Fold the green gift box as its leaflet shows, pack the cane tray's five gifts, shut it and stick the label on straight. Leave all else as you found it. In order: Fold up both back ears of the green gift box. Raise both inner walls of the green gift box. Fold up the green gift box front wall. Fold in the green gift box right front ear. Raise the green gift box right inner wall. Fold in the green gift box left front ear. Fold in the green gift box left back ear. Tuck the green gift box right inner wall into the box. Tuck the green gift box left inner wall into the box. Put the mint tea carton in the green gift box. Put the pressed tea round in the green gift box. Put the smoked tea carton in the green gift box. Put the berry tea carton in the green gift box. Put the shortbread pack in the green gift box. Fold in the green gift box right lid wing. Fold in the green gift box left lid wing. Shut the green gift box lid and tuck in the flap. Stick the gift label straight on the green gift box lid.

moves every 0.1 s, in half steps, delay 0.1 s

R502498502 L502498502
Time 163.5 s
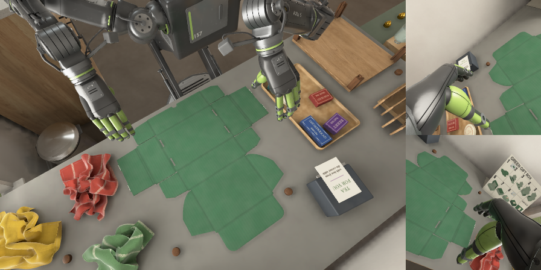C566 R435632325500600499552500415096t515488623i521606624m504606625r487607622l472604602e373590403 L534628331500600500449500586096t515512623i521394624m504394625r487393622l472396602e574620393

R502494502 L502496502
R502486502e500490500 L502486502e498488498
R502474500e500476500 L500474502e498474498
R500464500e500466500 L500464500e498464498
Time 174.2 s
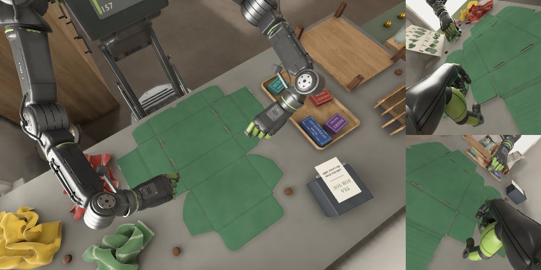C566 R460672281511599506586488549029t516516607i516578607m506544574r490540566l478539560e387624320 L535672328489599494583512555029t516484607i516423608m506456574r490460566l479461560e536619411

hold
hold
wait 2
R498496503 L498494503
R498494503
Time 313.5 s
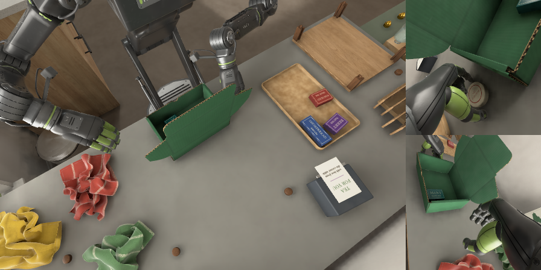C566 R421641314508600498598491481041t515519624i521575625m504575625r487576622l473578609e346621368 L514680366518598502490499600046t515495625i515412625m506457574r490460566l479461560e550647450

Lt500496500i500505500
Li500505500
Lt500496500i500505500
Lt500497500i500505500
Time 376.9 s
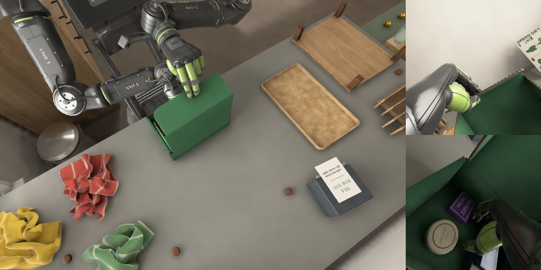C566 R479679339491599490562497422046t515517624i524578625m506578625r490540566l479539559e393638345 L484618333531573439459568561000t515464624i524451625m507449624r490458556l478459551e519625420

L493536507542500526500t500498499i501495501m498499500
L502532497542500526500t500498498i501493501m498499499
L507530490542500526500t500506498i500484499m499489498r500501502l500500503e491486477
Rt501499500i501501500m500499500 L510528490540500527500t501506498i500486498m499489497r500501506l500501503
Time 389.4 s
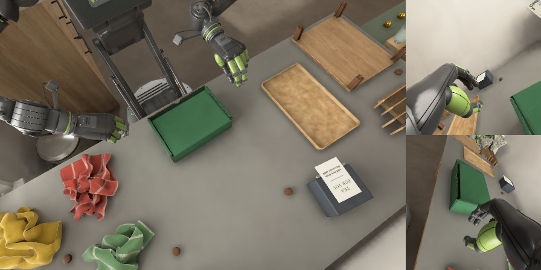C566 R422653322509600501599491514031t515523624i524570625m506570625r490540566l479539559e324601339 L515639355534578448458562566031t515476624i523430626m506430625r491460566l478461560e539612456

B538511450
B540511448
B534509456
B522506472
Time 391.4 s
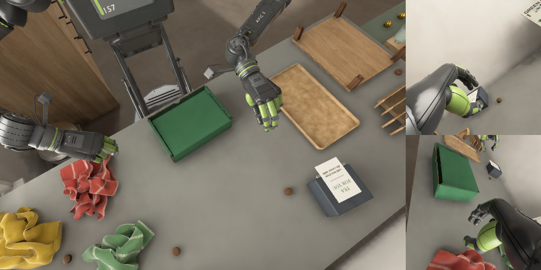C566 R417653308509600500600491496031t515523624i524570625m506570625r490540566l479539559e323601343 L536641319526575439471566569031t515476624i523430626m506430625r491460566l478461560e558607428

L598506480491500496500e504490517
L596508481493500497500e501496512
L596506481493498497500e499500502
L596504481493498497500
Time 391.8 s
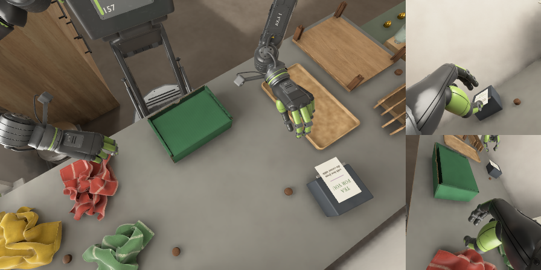C566 R416653308509600500600491496031t515523624i524570625m506570625r490540566l479539559e323601343 L560643313528570435472571565031t515476624i523430626m506430625r491460566l478461560e559605432

L589506482493500497500
L579506484493500497500
L547502492
L515498500
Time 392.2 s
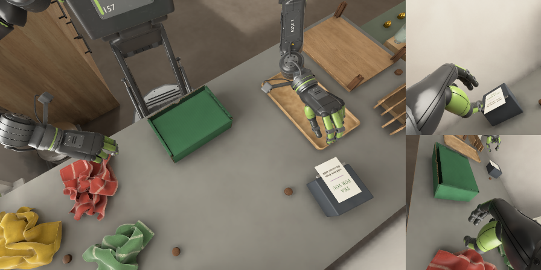C566 R417653308509600500600491496031t515523624i524570625m506570625r490540566l479539559e323600343 L575645309529567432474574562031t515476624i523430626m506430625r491460566l478461560e559607431

hold
hold
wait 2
L498498499
hold
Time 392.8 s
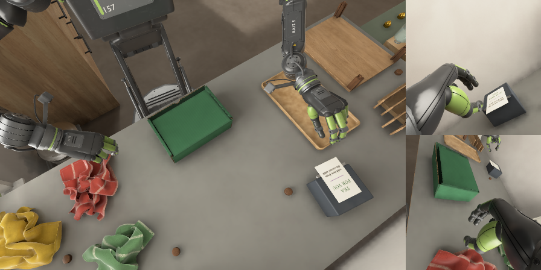C566 R416653308509600500600491496031t515523624i524570625m506570625r490540566l479539559e323600343 L576645309530567432474574562031t515476624i523430626m506430625r491460566l478461560e558607430

hold
hold
L505536483
L513572464e478548451
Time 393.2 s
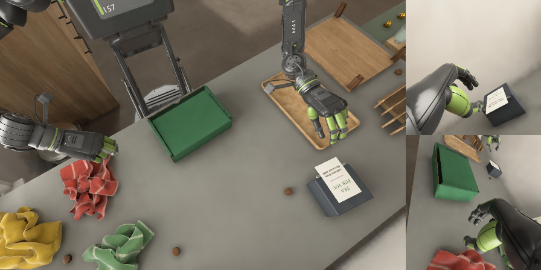C566 R416653308509600500600491496031t515523624i524570625m506570625r490540566l479539559e323600343 L576645309530567432474575561031t515476624i523430626m506430625r491460566l478461560e558607430

L516586454e468556438
L518570453e465550436
L517546457
L516524463
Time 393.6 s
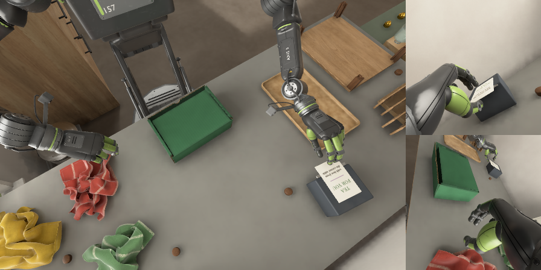C566 R417653308509600500600491496031t515523624i524570625m506570625r490540566l479539559e323601343 L580662298529567432474574562031t515476624i523430626m506430625r491460567l478461560e552618418

L511506479
hold
hold
Lt500493500i500507500m500506500
Lt500497500i500503500m500501500
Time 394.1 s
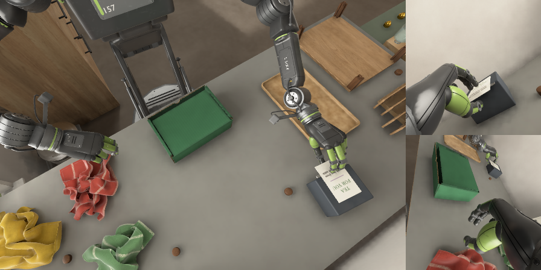C566 R416653308509600500600491496031t515523624i524570625m506570625r490540566l479539559e323600343 L581664294530567432474574561031t515476624i523430626m506430625r491460567l478461560e549621411

Lt500493499i500504499m500503499r500500498l501500499
Lt500495500i500507500m500505500r499500500
Lt500496500i500506500m500505500
Lt500497500i500505500m500504500
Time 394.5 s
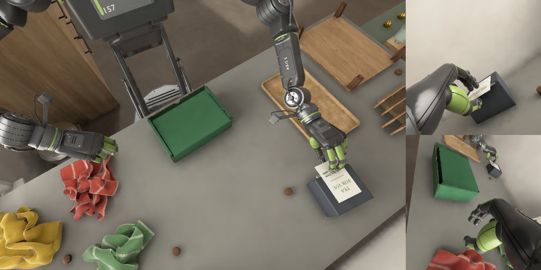C566 R416653308509600500600491496031t515523624i524570625m506570625r490540566l479539559e323601343 L581664294530567432474574561019t515469624i523436626m506434625r490460566l479461559e549621411

Lt500497500i500503499m500505500
Lt500497499i500503499m500502499r500500499
Lt500498500i500501500m500503500r501500500
Lt500498500i500502500m500501500
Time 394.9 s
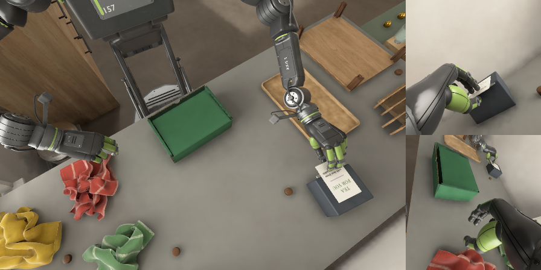C566 R416653308509600500600491496031t515523624i524570625m506570625r490540566l479539559e323601343 L581664294530567432474574561009t515465624i523442625m506440625r490460566l479461559e549621411

Lt500500501i500499501l500500501
Lt500497499i500502499m500501499l499500500
Lt500498500i500502500m500503500r499500500l500500501
Lt500496499i500502499m500501500r499500499l500500499
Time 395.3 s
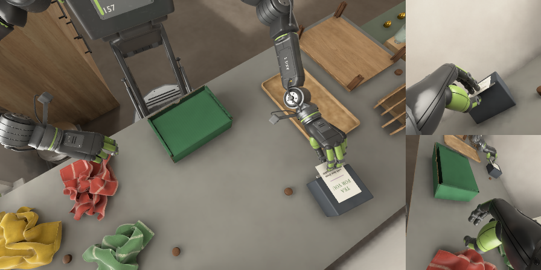C566 R416653308509600500600491496031t515523624i524570625m506570625r490540566l479539559e323601343 L581664294530567432474574561007t515464624i523442625m506441625r491460566l479461560e549621411

Lt500493498i499503499m500503499r500500498l501500498
Lt501490496i499505498m500503498r500500497
Lt501492497r500500497l501500497
Li499506498m500504498r500500497
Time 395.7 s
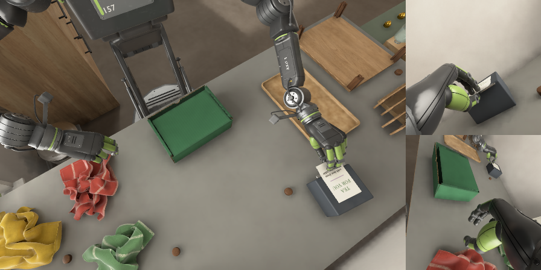C566 R416653308509600500600491496031t515523624i524570625m506570625r490540566l479539559e323601343 L581664294530567432474575561000t516458622i523444625m506443624r490460564l479461558e549621411

Lt500496499r500500497l501500498
Lr500500497l500500498
Lr500500497l500500498
Ll500500498
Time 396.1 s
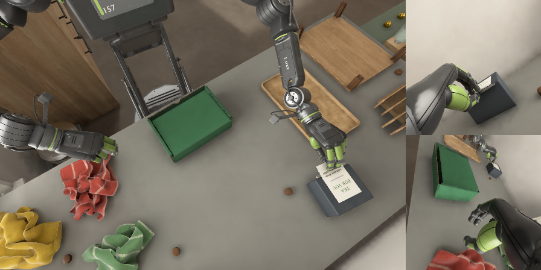C566 R416653308509600500600491496031t515523624i524570625m506570625r490540566l479539559e323601343 L581663294530567432474575561000t516459623i523444625m507444624r490460561l479461555e549621411

Lr500499497l500499498
L499496502
L501472498
L502444496r500499499l500499499
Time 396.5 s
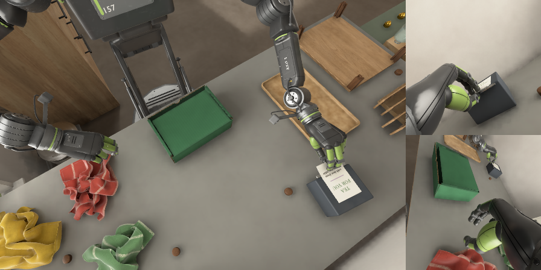C566 R416653308509600500600491496031t515523624i524570625m506570625r490540566l479539559e323601343 L581663294530567432474575561000t516459623i523444625m507444624r490460558l479460553e549621411

L498426504t501495499m499502500
L494426515t501494498r499499499l500499499e531454524
L492430523r499499499l500499499e530448531
L490434528m500503499r499498499
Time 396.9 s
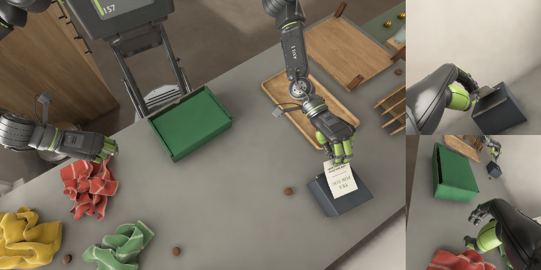C566 R416653308509600500600491496031t515523624i524570625m506570625r490540566l479539559e323601343 L581651295530567432474574561000t515458623i523446624m506445624r490459557l478459552e553614415

L485442535
L480448541
L478450545
L473454543
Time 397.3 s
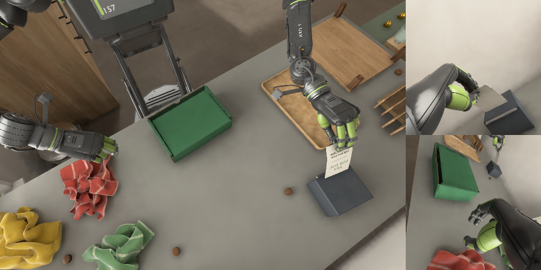C566 R416653308509600500600491496031t515523624i524570625m506570625r490540566l479539559e323601343 L578638302530567432474574561000t515458623i523446624m506446624r490457556l478458551e559605424

L448470525
L420488504
L402498494e498504480
L400498493e497504472
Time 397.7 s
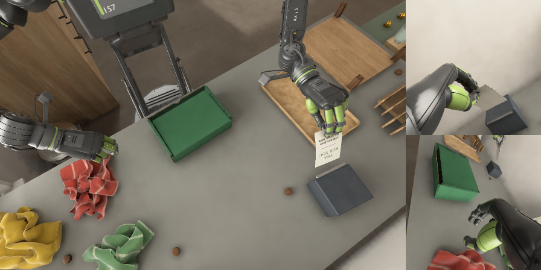C566 R417653308509600500600491496031t515523624i524570625m506570625r490540566l479539559e323601343 L565632308530567432474574562000t515458623i523446624m506446624r490457556l478458551e560601428

L402496494
L402496494
L401498496
L402498494e485522454
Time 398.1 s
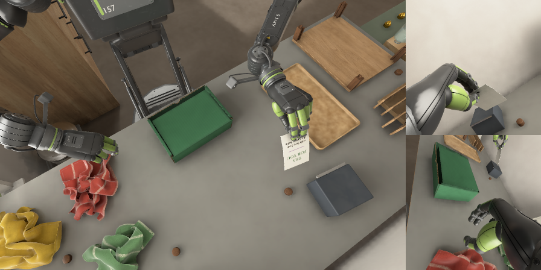C566 R416653308509600500600491496031t515523624i524570625m506570625r490540566l479539559e323601343 L543632306530567432474574562000t515458623i523446624m506446624r490457556l478458551e558605421

L404498495e481522448
L402498494e477524444
L401498496499500502500e471528441
L403498497e466528439
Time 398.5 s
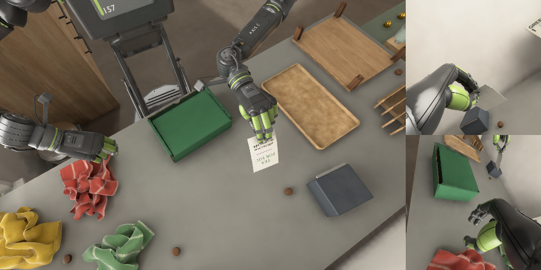C566 R416653308509600500600491496031t515523624i524570625m506570625r490540566l479539559e323601343 L522632305530567432474574562000t515458623i523446624m506446624r490457556l478458551e553610409

L404498495e459532438
L404496495e454530436
L404496495e447528436
L410498496e447526442
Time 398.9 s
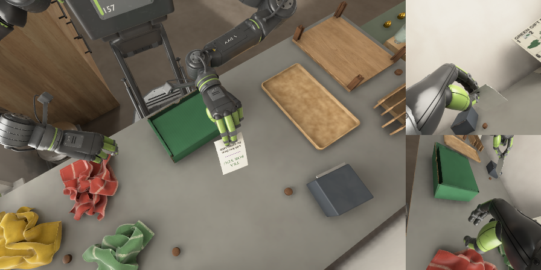C566 R416653308509600500600491496031t515523624i524570625m506570625r490540566l479539559e323601343 L504632304529567432473574562000t515458623i523446624m506446624r490457556l478458551e546615399

L444498499e466514463
hold
L501498503
L503498503500502500500
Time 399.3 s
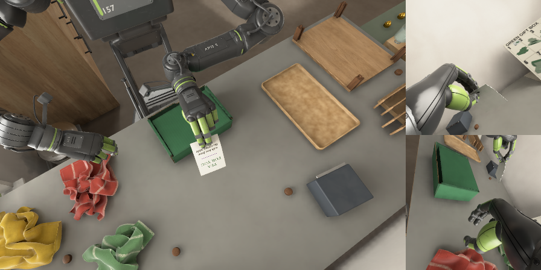C566 R416653308509600500600491496031t515523624i524570625m506570625r490540566l479539559e323601343 L491632304530567432474574561000t515458623i523446624m506446624r490457556l478458551e538619391

hold
hold
B499500501
B491500507
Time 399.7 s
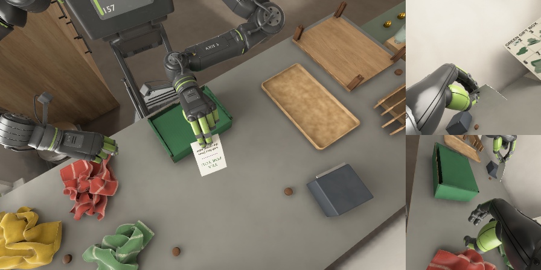C566 R416653308509600500600491497031t515523624i524570625m506570625r490540566l479539559e323601343 L491632304529567432474574562000t515458623i523446624m506446624r490457556l478458551e538619391

L501498503 B476500519
B461500531
B451500539
B448500542
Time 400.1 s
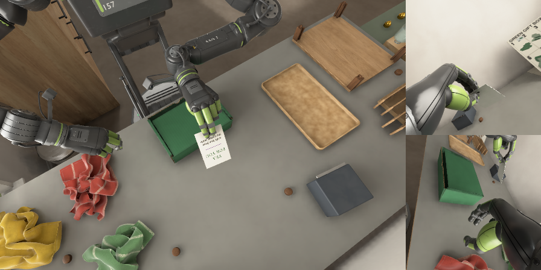C566 R419653315509600501600491502031t515523624i524570625m506570625r490540566l479539559e323600346 L494632314532567434471574561000t515458623i523446624m506446624r490457556l478458551e536619405

B453499538
B464499529
B480500517
hold
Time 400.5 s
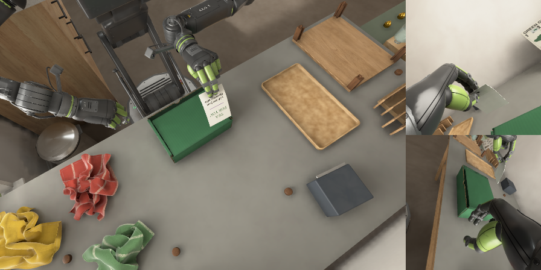C566 R422652335509600500599491513031t515523624i524570625m506570625r490540566l479539559e324601353 L496631343540566437465575556000t515458623i523446624m506446624r490457556l478458551e529619435

hold
hold
hold
hold
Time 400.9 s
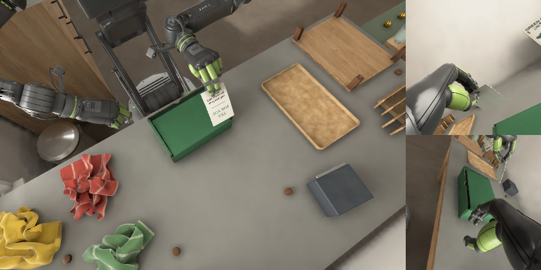C566 R423653334509600501599491514031t515523624i524570625m506570625r490540566l479539559e325601353 L498632343540567438464574557000t515458623i523446624m506446624r490457556l478458551e529619437

hold
hold
hold
R539496488499492502500t500497500i500503500m500503500 L473506482
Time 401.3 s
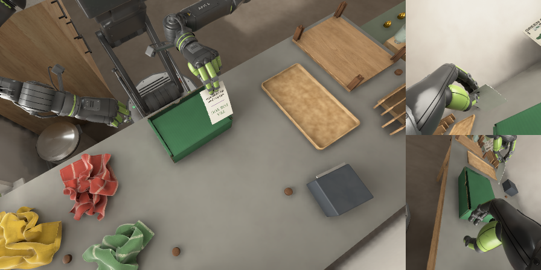C566 R422653335509600501599491514031t515523624i524570625m506570625r490540566l479539559e324601353 L497632344540567438464574556000t515458623i523446624m506446624r490457556l478458551e529619437

R573492476498482506500 L444514465
R589490470498478506500m500503500 L432518457t500495498i500502500m500503498e444520439
R588490469498478506500 L434516459e445514442
R588490472497478505500 L438514464e447512450
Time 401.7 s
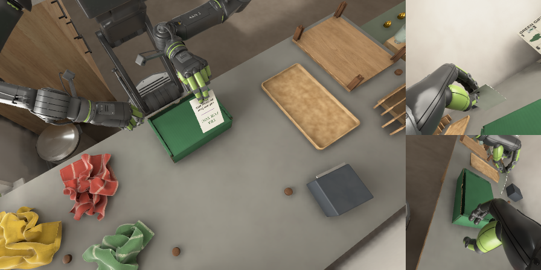C566 R435652330506600501597494524037t515521624i524573625m506573625r490540566l479539559e339607345 L488635337540567438464574557000t515458623i523446624m506446624r490457556l478458551e521622429

R589490475497478505500 L448512470t500494498i500503499e452512461
R587490474497480505500 L469504485e471506478
R588490472497480505500 Le491502492
R588490472497478505500
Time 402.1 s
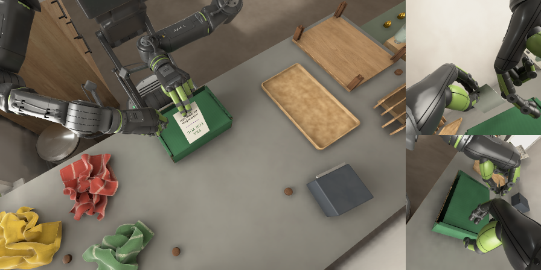C566 R456650322501600501591499541037t515521624i524573625m506573625r490540566l479539559e370610337 L477637330541567438464574556000t515458623i524446625m506446623r490457556l478458551e511624420

R581492475497480505500 L501498503
R552492484496488502500
hold
L491496503t497494498m500501500
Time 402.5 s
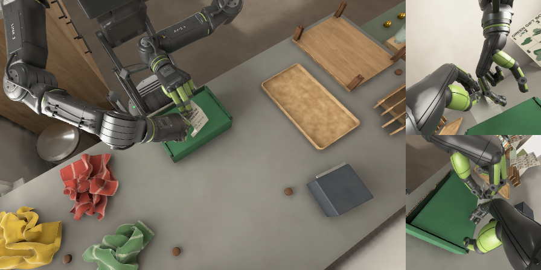C566 R469649317498600499585502552037t515521624i524573625m507572625r490540566l479539559e385607337 L478638330541567438464574556000t517459623i523446625m506446623r490457556l478458551e511624420

hold
R498498499
R489500491m499502500 Lt497495498
R474502481 Lt497496499
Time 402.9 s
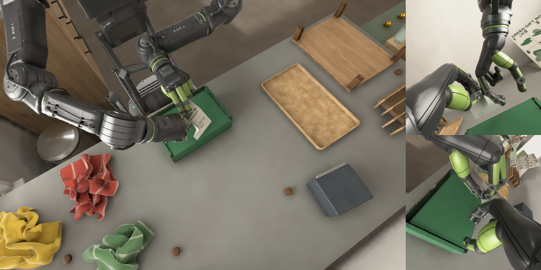C566 R469649317498600498585502552037t515521624i524573625m507572625r490540566l479539559e385607337 L477638330541567438464575556000t517459623i523446625m506446624r490457556l478458551e511624420

R466502475 Lt497497499
R464502474m500499500 Lt498499499i500502499m500501500r500500501l501500501
R464502474m500499500 Lt499499499i500501500r500500502l501501501
R467502478 Lm499500500r500501502l501501502
